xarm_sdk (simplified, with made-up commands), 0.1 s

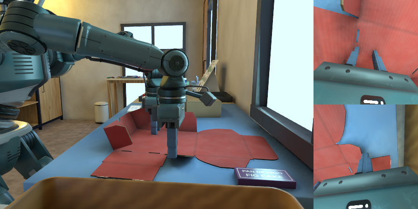R 619 -198 39, 1 -1 -100, -3 -100 1, 0. L 524 77 15, 0 1 -100, -3 -100 -1, 39. Base. Camera 690 -739 250, -19 97 -17, 98 19 -1
right.set_servo_cartesian([619.3, -198.2, 39.4, 179.3, -0.3, -1.6])
right.set_gripper_position(0)
left.set_servo_cartesian([523.6, 76.6, 14.8, -179.7, 0.2, -1.5])
left.set_gripper_position(302)
base.move(0.0, 0.0, 0.0)

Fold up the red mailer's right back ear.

right.set_servo_cartesian([621.2, -176.5, 59.4, 180.0, -0.1, -1.0])
left.set_servo_cartesian([523.6, 76.6, -0.2, -179.4, 0.6, -1.6])
left.set_gripper_position(309)
base.move(0.0, -0.1, 0.0)
